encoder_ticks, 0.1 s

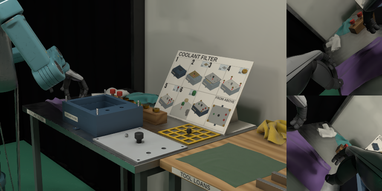R joints 26 23 -61 110 -2 -84 66, 404 -81 66, 0 0 -100, 100 -4 0, 44, tips 15 18 124, 21 77 125, 4 77 125. L joints 14 20 -43 112 -4 -79 47, 411 111 66, 0 0 -100, -100 1 0, 44, tips 15 -18 124, 21 -77 125, 4 -78 125. Torso joints 417. Base. Camera -447 -1663 511, 60 76 -24, 79 -62 0
2346,2313,1355,3299,2024,1090,2793,44,15,18,124,21,77,125,4,77,125,2208,2278,1556,3318,2001,1148,2585,44,15,-18,124,21,-77,125,4,-78,125,417,0,0,2048

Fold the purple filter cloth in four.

2337,2301,1352,3278,2006,1095,2808,37,15,22,124,21,73,125,4,72,125,2202,2273,1550,3301,1990,1166,2590,37,15,-21,124,21,-72,125,4,-72,125,417,0,0,2048
